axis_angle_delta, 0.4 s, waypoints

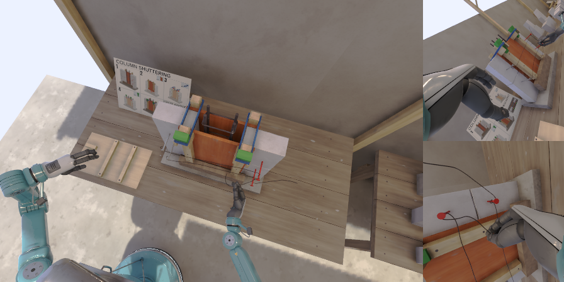R 657 -331 234, 74 46 49, 65 -29 -70, 0, tips 15 45 123, 22 51 125, 4 49 124. L 556 236 363, 50 -28 -82, -57 61 -56, 66, tips 15 -6 125, 21 -87 126, 4 -87 126. Base. Camera 459 -261 1203, 35 8 -93, 29 -96 2

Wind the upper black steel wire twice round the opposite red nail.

right position: 0.0 -0.5 -0.4; rotation: -0.99 -0.14 -0.09 2.4; thumb: 0.2 1.1 -0.5; index: -0.2 -0.9 -0.4; middle: 0.0 -0.2 -0.1
left position: 0.0 0.0 0.0; gripper: 6.6; thumb: 0.0 0.1 0.0; index: 0.0 0.0 0.0; middle: 0.0 0.0 0.0
base: 0.0 0.0 0.0
